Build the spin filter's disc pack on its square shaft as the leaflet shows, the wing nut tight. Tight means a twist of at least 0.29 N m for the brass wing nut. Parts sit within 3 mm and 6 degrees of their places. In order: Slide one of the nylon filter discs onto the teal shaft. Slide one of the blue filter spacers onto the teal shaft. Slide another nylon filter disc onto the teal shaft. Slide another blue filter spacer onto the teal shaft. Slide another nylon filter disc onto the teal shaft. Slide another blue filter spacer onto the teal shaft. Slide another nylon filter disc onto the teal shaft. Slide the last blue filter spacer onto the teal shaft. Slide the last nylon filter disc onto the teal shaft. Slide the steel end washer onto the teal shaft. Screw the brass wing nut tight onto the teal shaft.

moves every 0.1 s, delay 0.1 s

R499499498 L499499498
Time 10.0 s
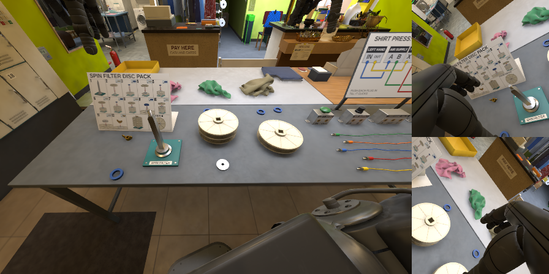C547 R555513339500600500466500594080t513490603i518589604m503590605r489590602l476588586e594497256 L458512306500600500534500406081t513510603i518411604m503410605r489410602l476412586e417485228 E479546

B500497502
B500490508
B499480516
L503500500 B499469524
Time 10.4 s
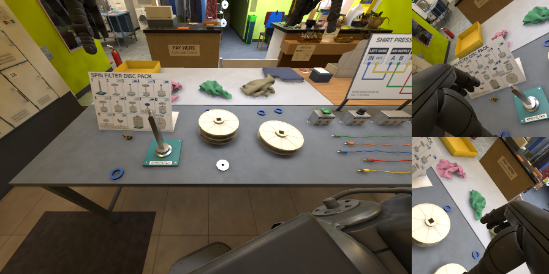C546 R555512339500600500466500594080t513490603i518589604m503590605r489590602l476588586e595497255 L458512306500600500534500406081t513510603i518411604m503410605r489410602l476412586e417485229 E479546

B500460532
B500452538
B500446543
B500441546
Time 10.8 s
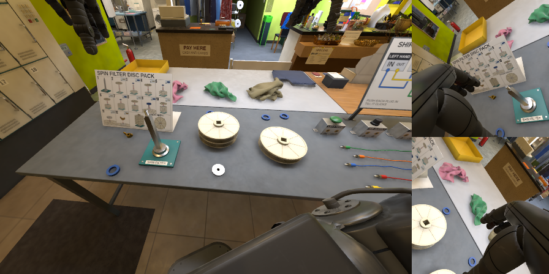C547 R555513340500600500466500594080t513490603i518589604m503590605r489590602l476588586e592497254 L458512306500600500534500406081t513510603i518411604m503410605r489410602l476412586e414485229 E479546

B501438548
B501438549
B501439549
B500442546
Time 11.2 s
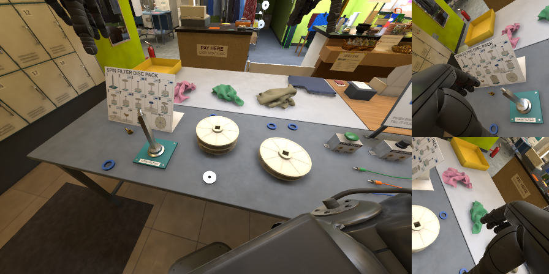C547 R555513340500600500466500594080t513490603i518589604m503590605r489590602l476588586e591497253 L458512306500600500534500406081t513510603i518411604m503410605r489410602l476412586e413485229 E479546

B500446542
B500453537
B500461531
B499470524
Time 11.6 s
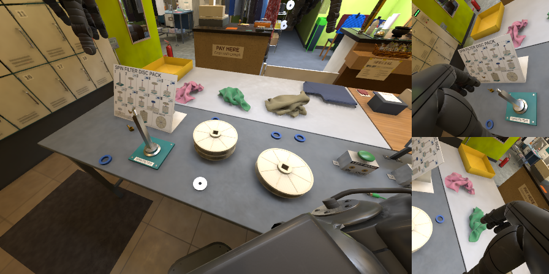C547 R555513339500600500466500594080t513490603i518589604m503590605r489590602l476588586e591496254 L458512306499600500534500406081t513510603i518411604m503410605r489410602l476412586e413485228 E479546

B499480516
B500490508
hold
hold
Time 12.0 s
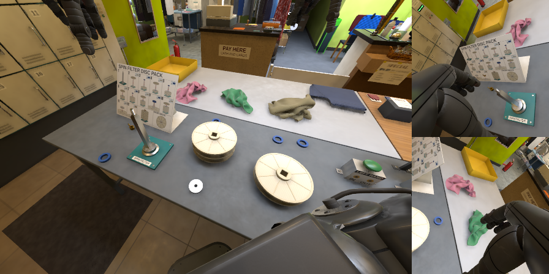C547 R554513339500600500466500594080t513490603i518589604m503590605r489590602l476588586e593496255 L457512306500600500534500406081t513510603i518411604m503410605r489410602l476412586e415485228 E479546

hold
hold
hold
hold
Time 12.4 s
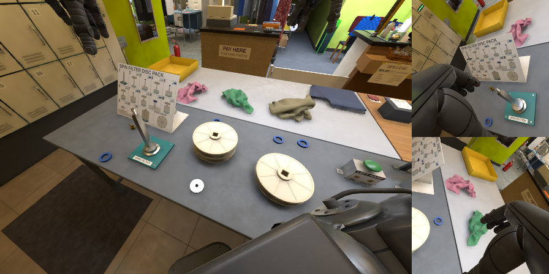C547 R555513339500600500466500594080t513490603i518589604m503590605r489590602l476588586e594497256 L458512306500600500534500406081t513510603i518411604m503410605r489410602l476412586e417485228 E479546

hold
hold
hold
Li499500500m500511500r500504501
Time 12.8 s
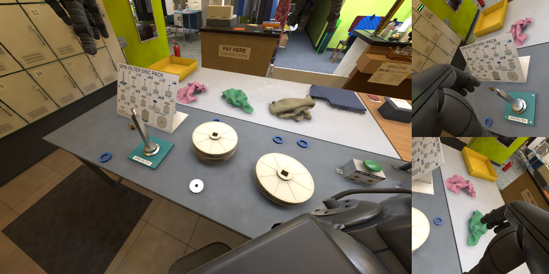C547 R555513339500600500466500594080t513490603i518589604m503590605r489590602l476588586e594497256 L458512306500600500534500406081t513510603i518411604m503410605r489410602l476412586e417485228 E479546

Li497500500m500533492r500524499l501513505
Li496500500m501548473r501551481l504539502
Li496500500m502540461r502551460l506554482
Lm502521466r502530456l504541462
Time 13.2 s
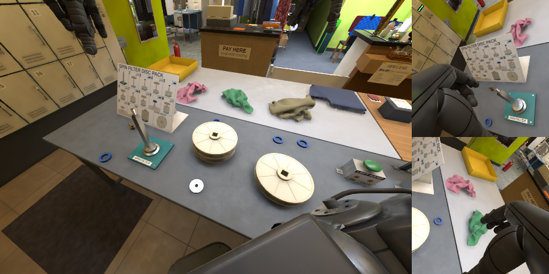C547 R555513339500600500466500594080t513490603i518589604m503590605r489590602l476588586e594497256 L458512306500600500534500406067t513510603i515411604m504451590r489448595l478438591e416485228 E479546

Lm501506481r502508470l503518463
hold
Ll501500495
L500500499r500500499l501500498
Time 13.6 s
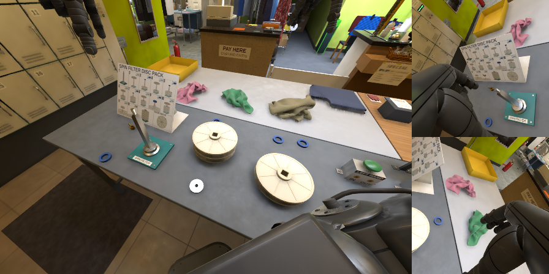C547 R555513339500600500466500594080t513490603i518589604m503590605r489590602l476588586e594497256 L458512306500600500534500406060t513511603i513412604m505463563r492466556l482468552e417485228 E479546

L500503503l500500499
L500509513501500500500e498504513
L500517526502500499500e496509525
L502528540503501498500e494515538
L505540553504502497500e493522549
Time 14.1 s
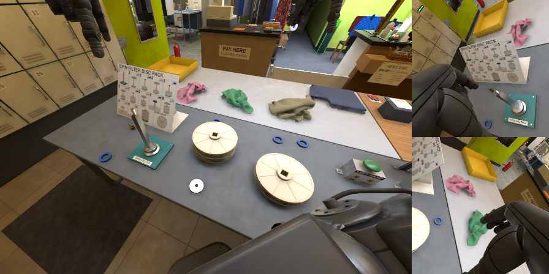C547 R555513339500600500466500594080t513490603i518589604m503590605r489590602l476588586e594497256 L458515310500600501534501406060t513511603i513412604m505463563r492466556l482468551e416486232 E479546

L509553562505503496500e493531559
L515565567505504494500e492542566
L521577568506505491500e493554570
L529588566507506488500e494566570
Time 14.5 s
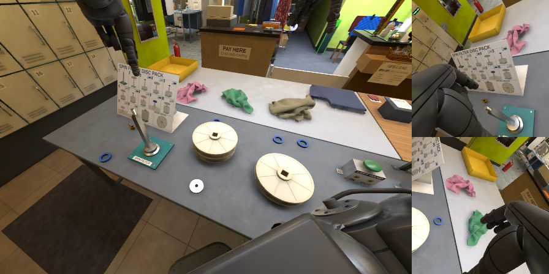C547 R555513339500600500466500594080t513490603i518589604m503590605r489590602l476588586e594497256 L461529328503600504531503405060t513511603i513412604m505464563r492466556l482468551e415494249 E479546

L536596561507507485500e496576567
L543600552507507482500e499585561
L548601541506507480500e502591553
L552598528505507479500e506594543
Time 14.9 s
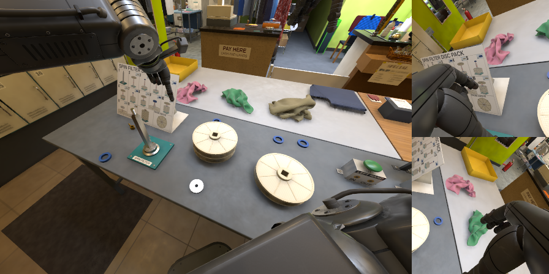C547 R555512339500600500466500594080t513490603i518589604m503590605r489590602l476588586e594497255 L472557349518598508525504403060t513511603i513412604m505464563r492466556l482468551e414516270 E479546

L553591517504506479500e509592532
L551582508504505479500e511587522
Re500500502 L547571501503503480500e512579513
L541558496502503482500e512567507
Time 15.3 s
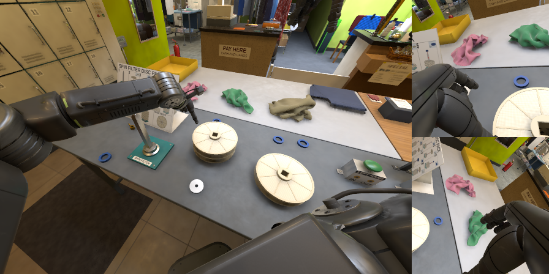C547 R555512339500600500466500594080t513490603i518589604m503590605r489590602l476588586e594497255 L489587357539592510519502402060t513511603i513412604m505464563r492466556l482468551e417544282 E479546

L532545494501502486500e512555503
L523531494501501489500
L514519495
hold
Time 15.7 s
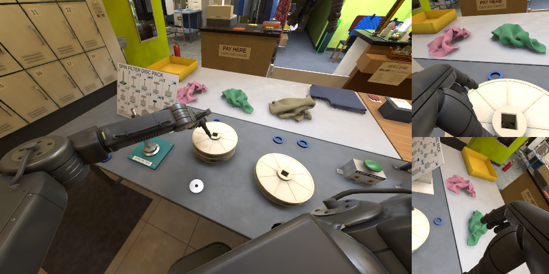C547 R555513339500600500466500594080t513490603i518589604m503590605r489590602l476588586e594497255 L501603356554584509517500401060t513511603i513412604m505464563r492466556l482468551e420563283 E479546

hold
hold
hold
hold
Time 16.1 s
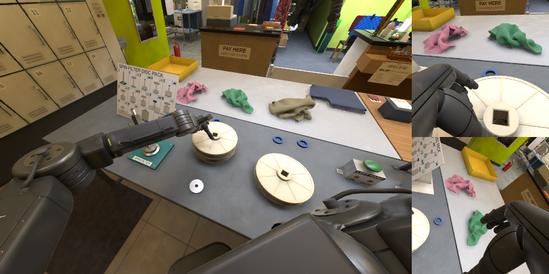C547 R555513339500600500466500594080t513490603i518589604m503590605r489590602l476588586e594497255 L503606355556582510517500401060t513511603i513412604m505464563r492466556l482468551e421566283 E479546

hold
L499499498
L499498497
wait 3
L504504500t500498501i500502501
L508510501t500495501i500505501
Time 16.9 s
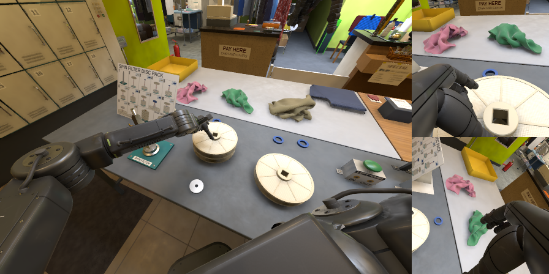C547 R555513339500600500466500594080t513490603i518589604m503590605r489590602l476588586e594497255 L503605355556582510517500401060t513511603i513412604m505464563r492466556l482468551e420566283 E479546

L513517502
L515520502t500495501i500506500
L512519502i500505500
L509516501i500505500
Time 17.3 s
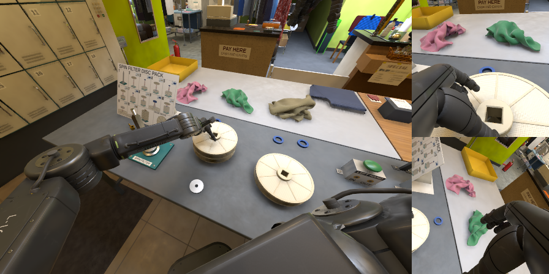C547 R555513339500600500466500594080t513490603i518589604m503590605r489590602l476588586e594497255 L506610356556582509517500401053t513506604i513418605m505464563r492466556l482468551e424568284 E479546

L504510500i500505500
Lt500498500i500505500
Li500505500
L500501498t500498499i500505500
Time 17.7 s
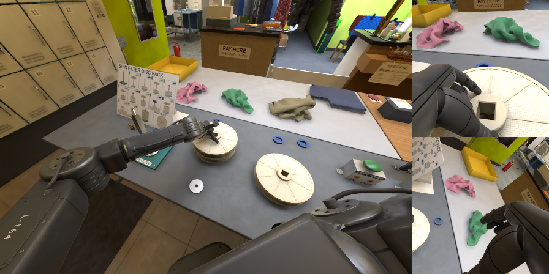C547 R555513339500600500466500594080t513490603i518589604m503590605r489590602l476588586e594497255 L508614356556582509517500401047t513504605i513424605m505464563r492466556l482468551e427571284 E479546

Lt500497499i500505500
Lt499496500i499506500
Lt499495500
Lt499494500i499506500
hold
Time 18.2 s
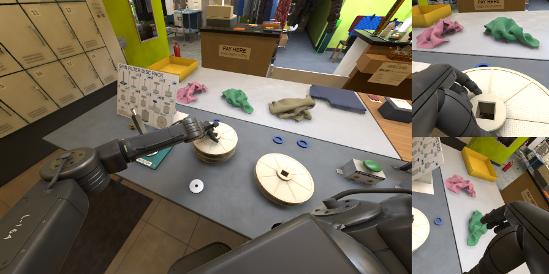C547 R555513339500600500466500594080t513490603i518589604m503590605r489590602l476588586e594497255 L509614356556582510517500401040t513498604i513428605m505464563r492466556l482468551e427571284 E479546

Lt499495500
Lt499495500i499500500
Lt499495500
Lt499495500
Lt499495500
Lt499495500
Lt499499500i500502500
Lt499493500i500508500m500500499r500500499l500499499
Lt500486499i501515499m500500497r500500497l501500498
Lt500482498i501518498
Lm500500497l501500498
Lt500482498i501518498m500500497r500500498l501500498
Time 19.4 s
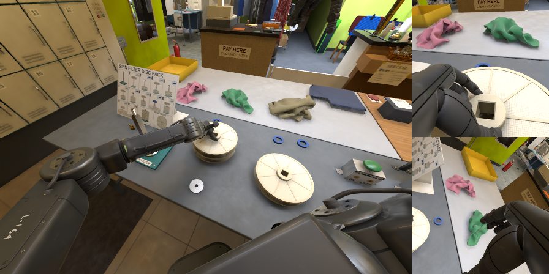C547 R555513339500600500466500594080t513490603i518589604m503590605r489590602l476588586e594497256 L509614356556582510517500401032t514491604i513430605m505463560r492466553l483468549e427571284 E479546

Ri499500500m500494500r500499500 Lr500500498
Ri497500500m500472495r500483501l501493503 Lm500500497r500500498l500500498
Ri496500500m501453477r501456489l503469505
Ri496500500m502456463r502446464l506449489 Lm500500497r500500498l500500498
Rm502475466r502463455l505453465
